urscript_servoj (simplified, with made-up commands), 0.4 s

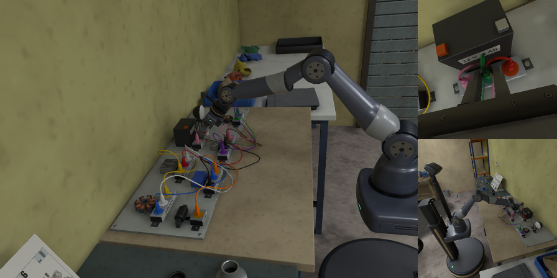R joints 11 53 52 7 36 -11, 782 -122 55, 64 -5 -77, -8 -100 -1, 21. Torso joints 392. Base. Camera 372 1089 684, 26 -85 -46, -96 -24 -11
servoj([0.1901, 0.9201, 0.9029, 0.1271, 0.6326, -0.1846])
rq_move(206)
set_torso([0.392])
set_base([0.000, 0.000, 0.0000])

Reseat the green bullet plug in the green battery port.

servoj([0.1975, 0.7886, 1.0104, 0.1307, 0.6569, -0.1917])
set_base([0.000, 0.000, 0.0003])
